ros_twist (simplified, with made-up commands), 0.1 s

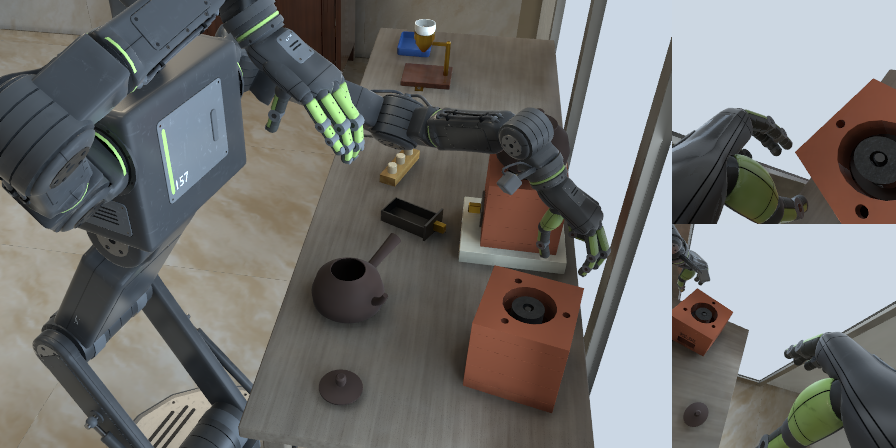R 350 -84 504, 0 0 -100, 100 0 0, 96, tips 15 -12 123, 21 106 124, 4 106 125, -13 107 122, -28 104 102. L 658 200 196, 1 1 -100, -99 13 -1, 52, tips 15 -13 124, 24 -80 126, 7 -81 126, -10 -40 66, -22 -39 59. Base. Camera 730 -786 984, -35 71 -62, 90 44 0

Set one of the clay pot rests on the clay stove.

right_twist: {linear: {x: 0.010, y: 0.019, z: -0.002}, angular: {x: 0.00, y: 0.00, z: 0.00}}
right_gripper: {position: 0.096}
right_thumb: {thumb_x: 0.000, thumb_y: 0.000, thumb_z: 0.000}
right_index: {index_x: 0.000, index_y: 0.000, index_z: 0.000}
right_middle: {middle_x: 0.000, middle_y: 0.000, middle_z: 0.000}
right_ring: {ring_x: 0.000, ring_y: 0.000, ring_z: 0.000}
right_little: {little_x: 0.000, little_y: 0.000, little_z: 0.000}
left_twist: {linear: {x: 0.008, y: 0.014, z: -0.008}, angular: {x: 0.00, y: 0.00, z: 0.00}}
left_gripper: {position: 0.052}
left_thumb: {thumb_x: 0.000, thumb_y: 0.000, thumb_z: 0.000}
left_index: {index_x: 0.000, index_y: 0.000, index_z: 0.000}
left_middle: {middle_x: 0.000, middle_y: 0.000, middle_z: 0.000}
left_ring: {ring_x: 0.000, ring_y: 0.000, ring_z: 0.000}
left_little: {little_x: 0.000, little_y: 0.000, little_z: 0.000}
cmd_vel: {linear: {x: 0.000, y: 0.000}, angular: {z: 0.00}}
